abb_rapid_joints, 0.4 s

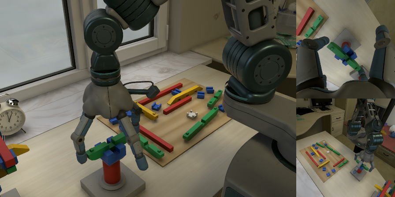R joints 0 -59 12 120 -1 48 -31, 396 283 154, 0 1 -100, -1 100 1, 130, tips 0 -74 157, 111 0 148, 0 75 157, -111 0 148. Torso joints 590. Base. Camera -33 565 568, 63 -59 -51, -68 -73 1
MoveAbsJ [0.3,-59.0,12.4,119.5,-0.5,47.7,-31.4], vmax, fine, tool0;
g_MoveTo 130.0;
Set_thumb [0.0,-74.2,157.3];
Set_index [111.1,0.0,148.0];
Set_middle [0.0,74.8,157.2];
Set_ring [-111.0,0.0,148.1];
Set_torso [590.0];
Set_base [0.0,0.0,0.0];

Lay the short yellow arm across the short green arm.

MoveAbsJ [0.3,-59.0,12.0,119.4,-0.5,48.3,-31.4], vmax, fine, tool0;
g_MoveTo 133.3;
Set_thumb [0.0,-76.4,157.2];
Set_index [122.2,0.0,139.4];
Set_middle [0.0,76.2,157.2];
Set_ring [-122.1,0.0,139.4];
